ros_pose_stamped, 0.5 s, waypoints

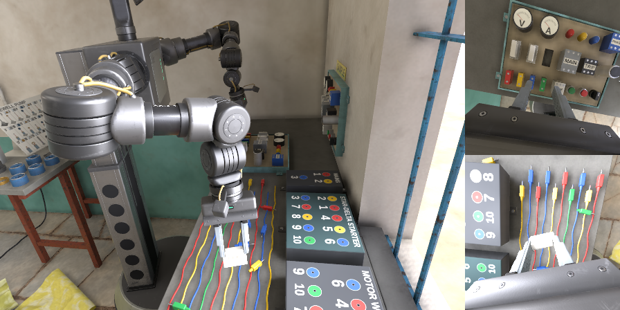R 323 -608 110, 1 -21 -98, -100 -3 0, 41. L 454 133 133, 20 -5 -98, -27 -96 0, 41. Base. Camera 313 -1071 555, 5 90 -43, 99 -10 -8
right_pose: {position: {x: 0.3232, y: -0.6082, z: 0.1096}, orientation: {x: 0.715, y: -0.691, z: 0.075, w: 0.073}}
right_gripper: {position: 0.0409}
left_pose: {position: {x: 0.4540, y: 0.1326, z: 0.1335}, orientation: {x: 0.985, y: -0.134, z: 0.104, w: 0.014}}
left_gripper: {position: 0.0407}
base: {forward: 0.0000, left: 0.0000, turn_left: 0.000}

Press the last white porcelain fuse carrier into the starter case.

right_pose: {position: {x: 0.4127, y: -0.5294, z: 0.1199}, orientation: {x: 0.838, y: -0.536, z: 0.088, w: 0.058}}
right_gripper: {position: 0.0303}
left_pose: {position: {x: 0.5189, y: 0.2302, z: 0.1565}, orientation: {x: 0.985, y: -0.134, z: 0.104, w: 0.013}}
